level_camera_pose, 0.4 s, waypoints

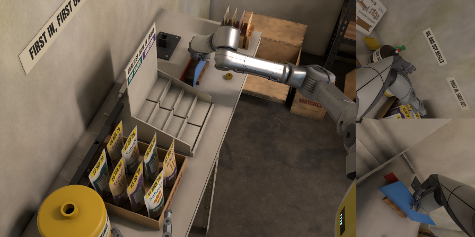R 94 1180 1200, 16 91 39, -93 0 38, 0, tips 17 42 134, 23 57 132, 4 57 133, -11 59 131. L -76 911 404, -31 -2 95, 92 -24 29, 104, tips 9 10 133, 25 -112 135, 7 -113 135, -11 -113 131. Base. Camera 1294, 0 79 61, 100 0 0
R523795550516591539407500538000t500500500i500500500m500500500r500500500 L481728351469498595592476529104t500500500i500500500m500500500r500500500 B500500500

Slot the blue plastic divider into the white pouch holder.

R523774549515591539407500536000t505523491i500489495m501491495
